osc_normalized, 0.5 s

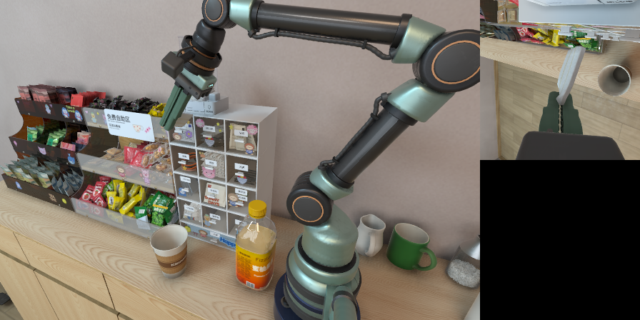R 343 -11 1243, 58 -2 -82, -82 0 -58, 2. Camera 16 375 1389, 35 -83 -43, -92 -39 0

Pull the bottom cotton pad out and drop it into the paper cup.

[0.000, 0.000, 0.000, 0.000, 0.000, 0.000, 0.88]
